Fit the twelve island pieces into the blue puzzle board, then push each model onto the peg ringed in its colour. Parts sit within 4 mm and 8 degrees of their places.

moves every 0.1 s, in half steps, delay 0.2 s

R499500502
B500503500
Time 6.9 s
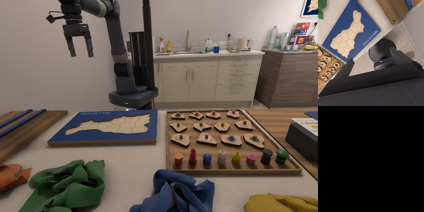C524 R414518433500600500412500547110e431460516

B500510500
B500520500
B499531500
B499540500
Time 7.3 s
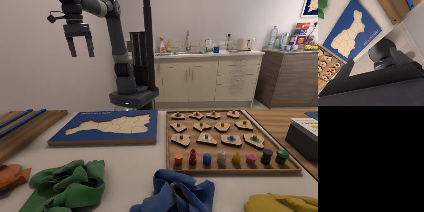C524 R416518432500600500412500547110e432460515

B499548500
B499555501
B499560501
R502498501 B499564500
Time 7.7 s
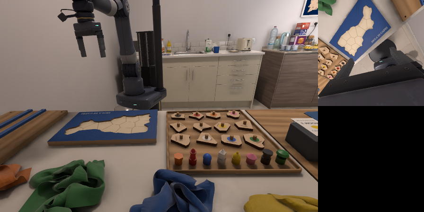C524 R433518423500600500412500547110e447460508

B499566500
B498567500
B498565501
B499563501
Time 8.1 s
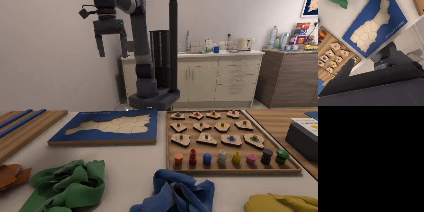C524 R459518410500600500412500547110e472460495

B499559500
B499554500
B499547500
B499539500
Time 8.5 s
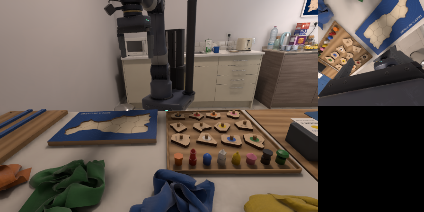C524 R484518398499600500411500547110e497460483

B499531500
B500520501
B500510500
hold
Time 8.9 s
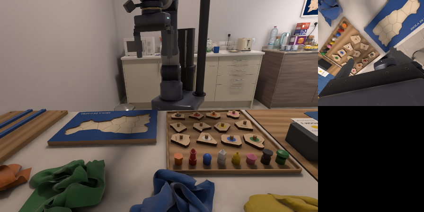C524 R498517391499600500411500546110e513460475

hold
hold
hold
R509506509500498500460
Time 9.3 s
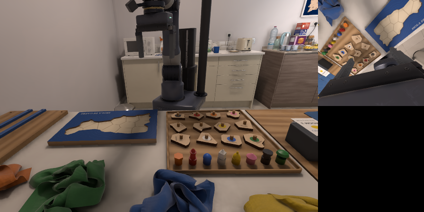C524 R499517391500600500411500547110e515460474

R523514516500492500460
R540526526500476500460
R556538535500458500460
R564544541500444500460
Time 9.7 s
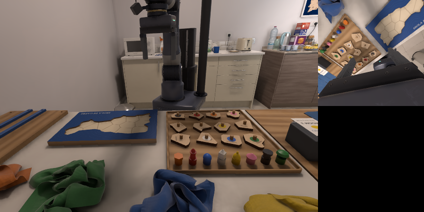C524 R503520393499600500409500542095e516460475

R566548542500436500460
R564552541501434498460
R564554541501432498467
R562556540501432498500
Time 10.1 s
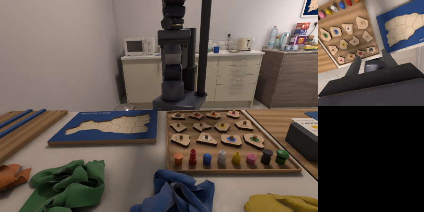C524 R517530401499600500400499499059e519459484

R559558538500432497500
R559564535500432497500
R556566535500432500500
R551570532500432500500
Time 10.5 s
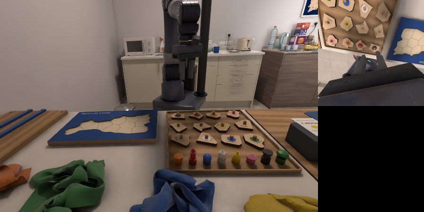C524 R530543410500600500414500449030e519458489

R546574528501434498500
R539578525501434498500
R532578521498440499500
R521574515498456499500
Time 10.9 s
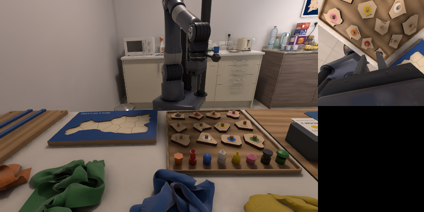C524 R542560417499600500450500413030e520458487

R513566509501474498500
R504546505501490498500
R500528503
R499512502
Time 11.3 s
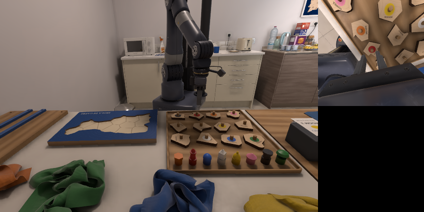C524 R546575419500600500477500403030e524459479

R500502500
hold
hold
R489502505
R483510507
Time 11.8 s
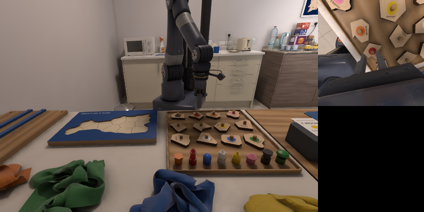C524 R546578420500600500477500403030e525460476

R481524509
R485536507
R492538504
R498532503499498502493
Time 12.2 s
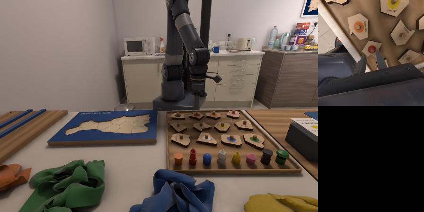C524 R543582421500600500477500403030e524460475

R499520502
R500510500500500500500
hold
hold
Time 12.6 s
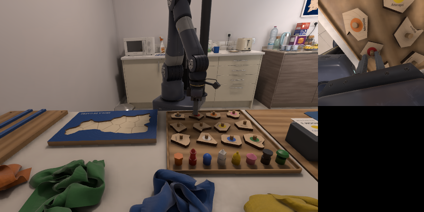C524 R543588421499600500478500402023e526461469

R499500502498500499477
hold
hold
hold
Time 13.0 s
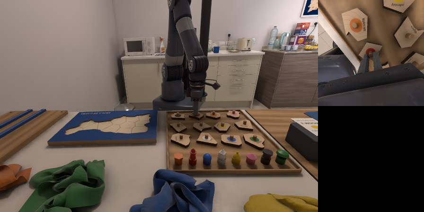C524 R543588421500600500478500403011e526461469

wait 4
R497498500
hold
hold
hold
R499484502
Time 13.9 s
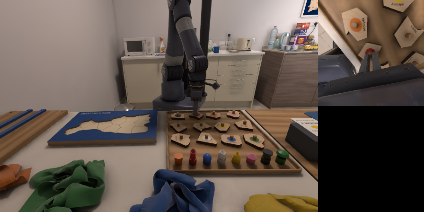C524 R543588421500600500478500403010e526461469

R496468502500502500500
R477458501500514500500
R458456500500528500500
R444466499500546500500
R438482500500562500500
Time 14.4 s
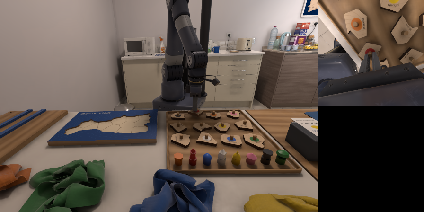C524 R541582421500600500473500404010e524460474

R436490501502570501500
R436492501502570501500
R436496501500570500500
R436498501499570502500
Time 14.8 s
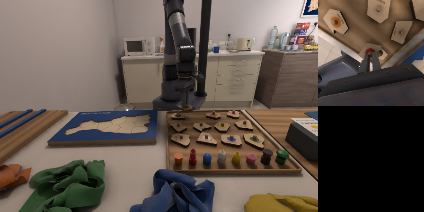C524 R528577421500600500435500424010e520459480

R436498501500570503500
R436498501502570501500
R437500499500570500500
R435500498499570502500
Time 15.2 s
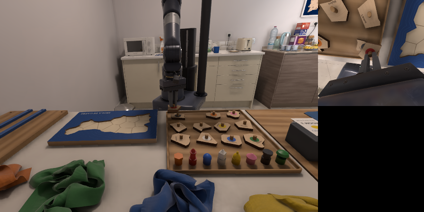C524 R514577421500600500405500468010e518459481

R436500501499570502500
R436502501500570500500
R436504501502570501500
R436504501502568501500
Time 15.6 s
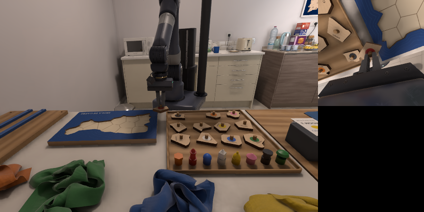C524 R500577420500600500402500522010e516459479

R438506500500558500500
R444510499499544502500
R460514501500526503500
R474514501
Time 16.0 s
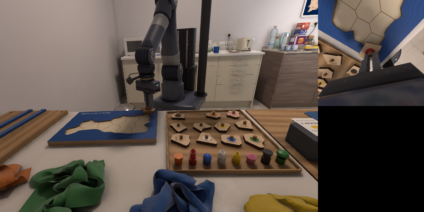C524 R486578420501600500425501566010e511460474

R489508502
hold
hold
hold
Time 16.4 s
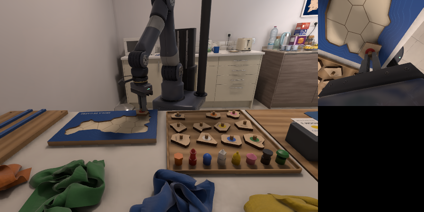C524 R479581420500600500433500574010e508461471

hold
R507496497
R512494494
R512498494498502499500
R509504494
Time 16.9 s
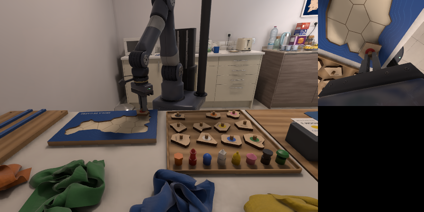C524 R480580419500600500433499574010e508461471

R504506498
hold
hold
hold
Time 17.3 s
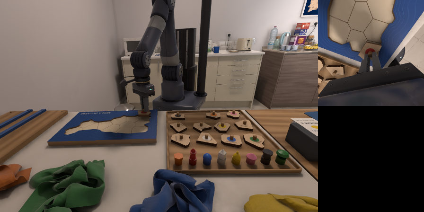C524 R482581418500600500433500575010e508461471

R502502501
R502506501500498500500
R499508502
R499510502
R499510502
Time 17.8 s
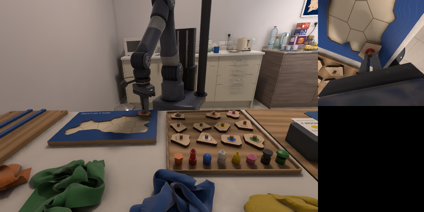C524 R482582418500600500433500574010e508461470

R499510502
R499510502
R502508501
R502504501
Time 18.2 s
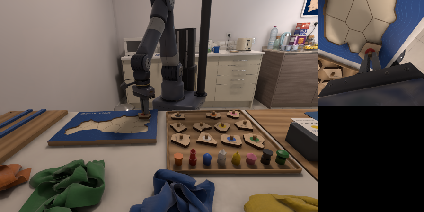C524 R482584418500600500433500574010e507462468

R500502503
R499502502500500500511
R500500500
hold
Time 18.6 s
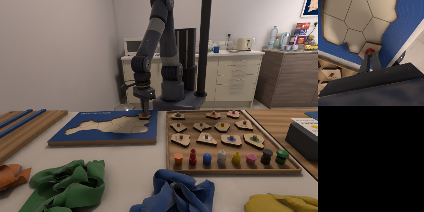C524 R482585419500600500433500574010e507462468

hold
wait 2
R499484502500500500509
R503470502
R520466502500496500500
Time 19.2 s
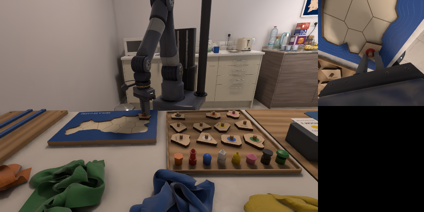C524 R482585419500600500433500574021e507462467

R542468500500490500500
R569478500500470500500
R592486499500450500500
R600492501500438500500
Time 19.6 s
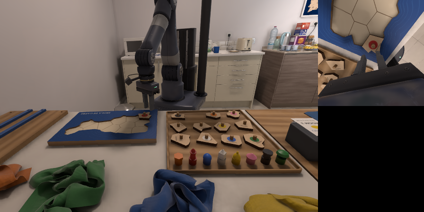C524 R489578419500600500428500569030e511460473

R602494499501432498500
R603498500501430498500
R604498499500430497500
R606500500500430497500
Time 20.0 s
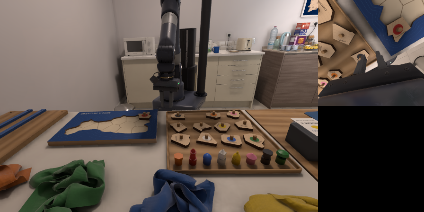C524 R511576419499600500404499529030e517459479

R606502500500430497500
R606502500501430498500
R604504499501430498500
R600506501500432497500
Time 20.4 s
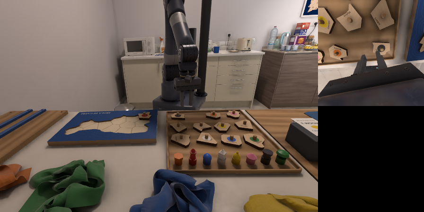C524 R534577419499600500403499476030e521459479

R596510500500438497500
R582514499500454497500
R567518499501470498500
R543518499500484500500
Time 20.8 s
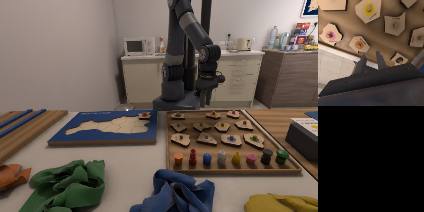C524 R555578419499600500425500434030e527460474

R523516499
R507510500
hold
hold
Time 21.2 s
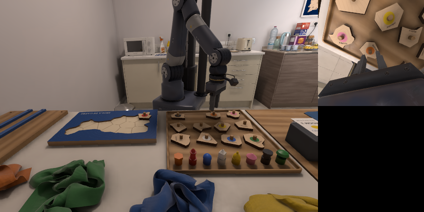C524 R564582419499600500432499427030e533462469

R499498502
R499500502
R499508502
R499516502
R498522503
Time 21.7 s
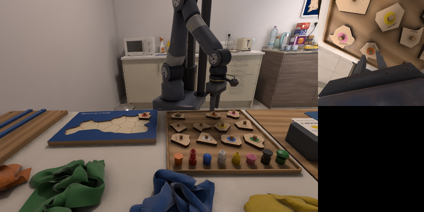C524 R564582419500600500432500427030e533462468

R498524503501500498493
R499520502
R498512499
hold
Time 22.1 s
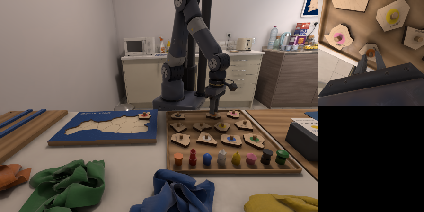C524 R564587419500600501432501427023e535463465

hold
R499498502498500499477
hold
hold
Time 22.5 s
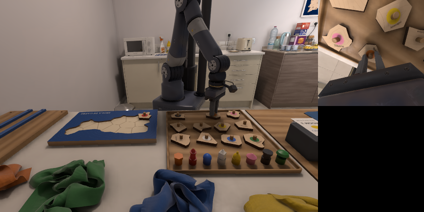C524 R564588419500600501432501427019e535464464

hold
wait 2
R497484500
R491468499500502500500
R466460496500518500500
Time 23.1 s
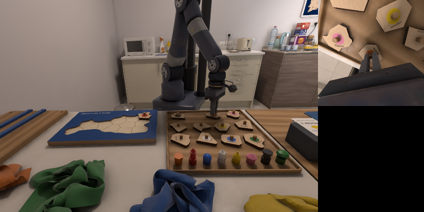C524 R564588419500600500432500427010e535464464

R443460491500538500500
R431470490500556500500
R430480491500566503500
R430488491500570503500
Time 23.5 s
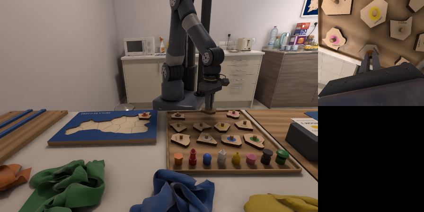C524 R556580417501600500419501442010e530461470

R431492490500570500500
R429494489500570500500
R429494489500570503500
R431496490500570503500
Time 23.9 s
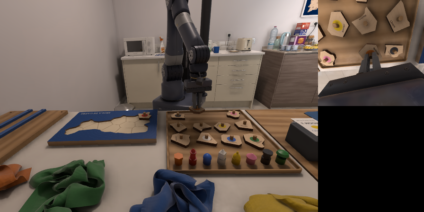C524 R540578415501600500400501491010e524460473

R431496490500570500500
R431498490500570500500
R431500490499568502500
R431500490499568502500
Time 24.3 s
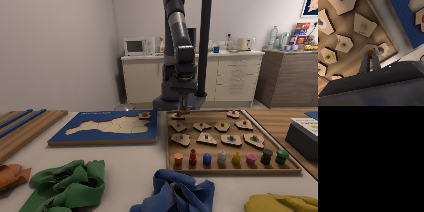C524 R525577412501600500410501544010e521460473

R431498490500570500500
R431500490502570501500
R431502490500570503500
R429502489499570502500
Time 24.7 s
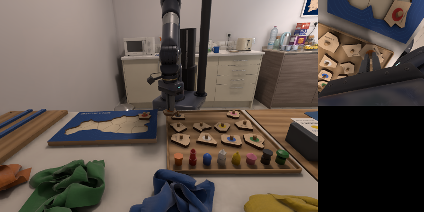C524 R510577410501600500445501583010e517460471

R429502489500570500500
R431504490500568500500
R432504488500566503500
R435506491500552503500
